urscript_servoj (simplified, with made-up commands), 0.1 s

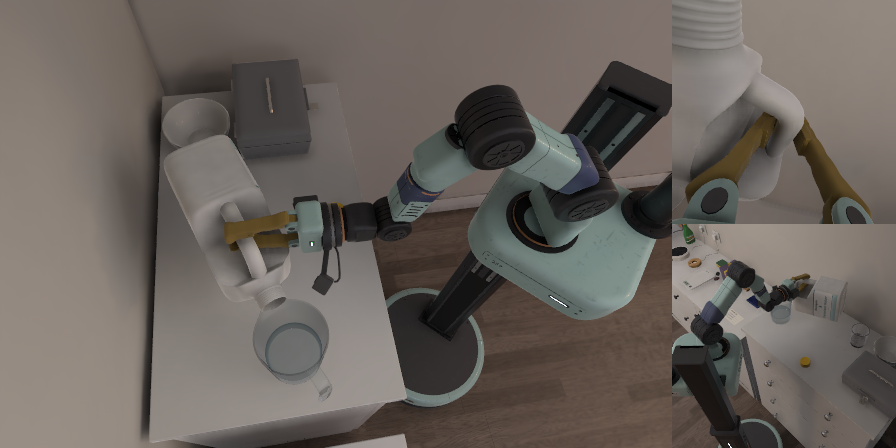R joints 47 44 119 0 -72 -95, 395 -353 276, 69 -72 -3, 9 4 100, 16. Torso joints 922. Camera 558 -91 832, -42 -25 -87, -58 81 4
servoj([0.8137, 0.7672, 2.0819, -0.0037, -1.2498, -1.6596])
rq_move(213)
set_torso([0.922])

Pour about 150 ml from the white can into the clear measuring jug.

servoj([0.7932, 0.7737, 2.1138, 0.0099, -1.3173, -1.7379])
rq_move(255)
